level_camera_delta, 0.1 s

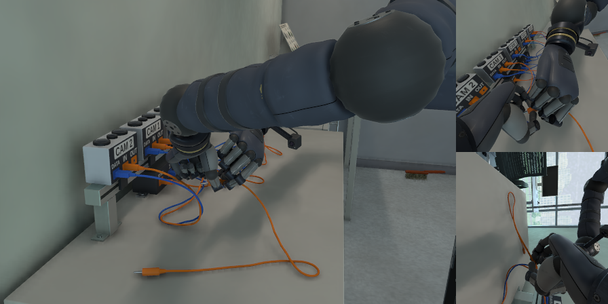R -11 310 753, -67 70 -26, 24 -12 -96, 0, tips 17 37 105, 19 54 108, 7 44 66, -10 40 58, -21 40 53. L -24 311 752, 30 94 17, 37 5 -93, 2, tips 18 -34 106, 19 -58 109, 6 -44 66, -10 -42 58, -22 -41 53. Base. Camera 397, 0 31 95, 100 -1 0

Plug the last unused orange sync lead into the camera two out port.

R500500500t500503498i501496498m500500498r500501498l500500499 L500500500500500500505t500504500i500497499m500500499r500500499l500500500
